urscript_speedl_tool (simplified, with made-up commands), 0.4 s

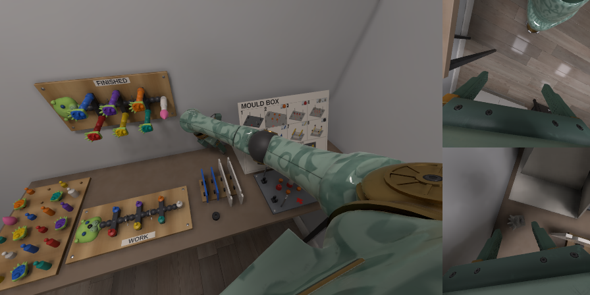R -14 525 548, 45 86 24, 68 -15 -72, 61. L -463 450 -185, 0 100 2, 47 2 -88, 110. Base. Head -36 44. Camera 581, 0 70 72, 100 0 0

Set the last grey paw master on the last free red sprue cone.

right: speedl(in_tool([0.005, 0.001, 0.026, 0.00, 0.00, 0.00]), a=5)
right: rq_move(114)
left: speedl(in_tool([0.000, 0.000, 0.000, 0.00, 0.00, 0.00]), a=5)
left: rq_move(0)
set_base([0.000, 0.000, 0.000])
set_head([0.00, 0.00])
